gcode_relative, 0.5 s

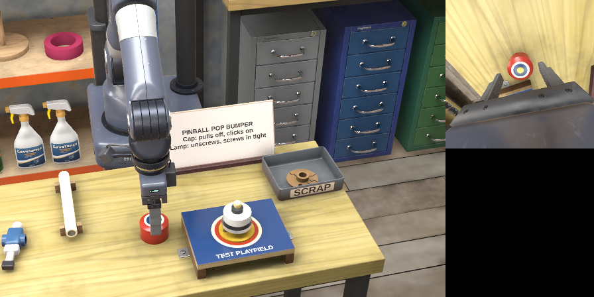R 511 -10 57, -1 0 -100, -100 5 1, 78. Camera 1597 -119 1036, -78 18 -60, 21 98 2

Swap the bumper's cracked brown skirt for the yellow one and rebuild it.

G91 G1 X0.0 Y-0.1 Z-34.6 A0.1 B-0.1 C0.2 S78.2
